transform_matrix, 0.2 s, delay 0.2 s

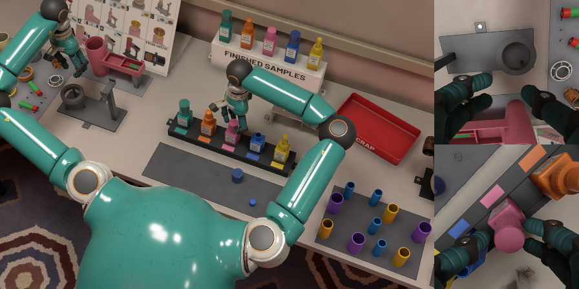R 486 -24 112, 0 2 -100, 67 74 1, 32, tips 0 -25 145, 12 24 147, -12 24 146. L 456 482 183, 0 0 -100, 17 99 0, 28, tips 0 23 146, 12 -22 147, -12 -22 146. Base. Camera -477 -301 1520, 52 18 -84, 35 -94 2
right matrix: -0.740 0.673 -0.002 0.486 0.673 0.739 0.020 -0.024 0.015 0.013 -1.000 0.112; gripper: 0.032; thumb: 0.000 -0.025 0.145; index: 0.012 0.024 0.147; middle: -0.012 0.024 0.146
left matrix: -0.985 0.173 0.002 0.456 0.173 0.985 -0.002 0.482 -0.002 -0.001 -1.000 0.183; gripper: 0.028; thumb: 0.000 0.023 0.146; index: 0.012 -0.022 0.147; middle: -0.012 -0.022 0.146
base: 0.000 0.000 0.000

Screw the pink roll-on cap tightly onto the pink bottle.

right matrix: -0.979 -0.202 -0.016 0.488 -0.202 0.979 0.019 -0.024 0.012 0.022 -1.000 0.112
left matrix: -0.985 0.172 0.002 0.456 0.172 0.985 -0.002 0.483 -0.002 -0.001 -1.000 0.183
